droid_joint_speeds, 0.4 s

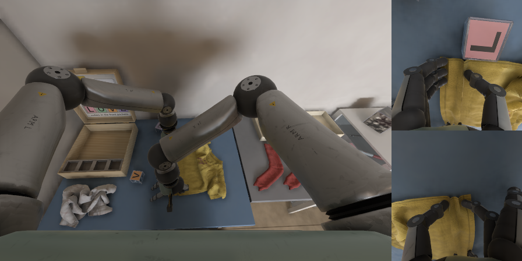R joints 88 -11 -119 104 -62 -8 107, 310 93 837, 0 1 -100, -11 99 1, 23, tips 0 -24 143, 23 96 135, 0 16 143, -23 95 136. L joints 92 18 -123 87 -59 3 -104, 534 120 838, -1 2 -100, 11 -99 -2, 32, tips 0 23 143, 23 -26 146, 0 -26 145, -23 -26 146. Torso joints 789. Base. Head 0 52. Camera 130 1 1508, 61 0 -79, 0 -100 0

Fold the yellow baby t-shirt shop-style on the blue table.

[-0.01, 0.00, -0.01, -0.01, 0.01, 0.00, -0.01, 0.94, 0.000, 0.014, 0.000, 0.000, -0.009, 0.005, 0.000, -0.013, -0.001, 0.000, -0.022, 0.012, 0.00, 0.00, 0.00, 0.00, 0.00, 0.00, 0.00, 0.83, 0.000, -0.009, 0.000, 0.000, 0.010, 0.001, 0.000, 0.007, 0.001, 0.000, 0.007, 0.001, 0.000, 0.000, 0.000, 0.000, 0.00, 0.00]
